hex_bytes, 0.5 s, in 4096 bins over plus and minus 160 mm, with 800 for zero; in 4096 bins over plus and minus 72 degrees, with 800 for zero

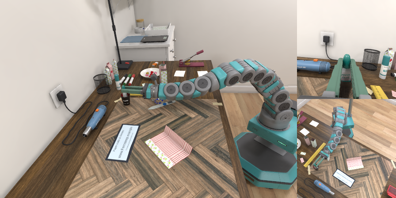R -161 434 779, -98 -6 17, 17 0 98, 18. Camera 1288, -5 54 84, 100 9 0

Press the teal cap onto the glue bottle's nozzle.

7D88027F7800800800871
